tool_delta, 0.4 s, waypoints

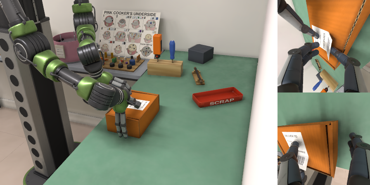R -66 631 937, 23 92 31, -39 38 -84, 126, tips 0 -78 145, 12 74 147, -12 74 147. L -87 582 1037, 75 66 -6, -61 71 35, 26, tips 0 24 146, 12 -20 146, -12 -20 146. Base. Camera 696, -2 48 88, 100 5 0

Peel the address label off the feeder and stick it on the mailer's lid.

R501503505496500502492t500518506i500500500m500500500 L493508479499500500496t500496499i500500500m500500500 B500500500
